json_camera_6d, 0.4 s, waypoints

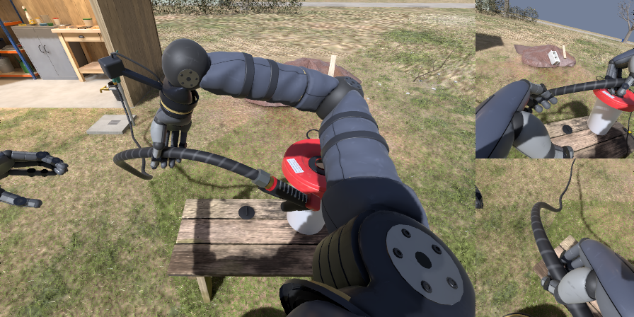R -173 9 443, -20 95 23, -39 -30 87, 0, tips 24 42 123, 19 61 125, 5 37 119, -12 46 121, -27 48 109. L -386 50 409, 80 40 45, -4 78 -63, 70, tips 15 -4 124, 21 -89 125, 4 -89 125, -12 -90 122, -27 -90 109. Head -45 39. Camera 1338, 0 -78 -63
{"right": {"position": [-0.173, 0.009, 0.443], "rotation": [-0.897, -0.087, -0.434, -0.392, -0.296, 0.871], "gripper": 0.000, "thumb": [0.024, 0.042, 0.123], "index": [0.019, 0.061, 0.125], "middle": [0.005, 0.037, 0.119], "ring": [-0.012, 0.046, 0.121], "little": [-0.027, 0.048, 0.109]}, "left": {"position": [-0.386, 0.050, 0.409], "rotation": [0.599, -0.483, -0.639, -0.041, 0.778, -0.627], "gripper": 0.070, "thumb": [0.015, -0.004, 0.124], "index": [0.021, -0.089, 0.125], "middle": [0.004, -0.089, 0.125], "ring": [-0.012, -0.090, 0.122], "little": [-0.027, -0.090, 0.109]}, "head": [-0.782, 0.680]}

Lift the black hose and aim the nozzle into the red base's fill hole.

{"right": {"position": [-0.177, 0.017, 0.423], "rotation": [-0.780, 0.020, -0.625, -0.614, -0.216, 0.759], "gripper": 0.000, "thumb": [0.023, 0.085, 0.096], "index": [0.019, 0.031, 0.113], "middle": [0.005, 0.036, 0.118], "ring": [-0.012, 0.046, 0.121], "little": [-0.026, 0.048, 0.109]}, "left": {"position": [-0.391, 0.002, 0.426], "rotation": [0.590, -0.385, -0.709, -0.144, 0.814, -0.562], "gripper": 0.070, "thumb": [0.015, -0.004, 0.124], "index": [0.021, -0.089, 0.125], "middle": [0.004, -0.089, 0.125], "ring": [-0.012, -0.090, 0.122], "little": [-0.027, -0.091, 0.109]}, "head": [-0.782, 0.681]}
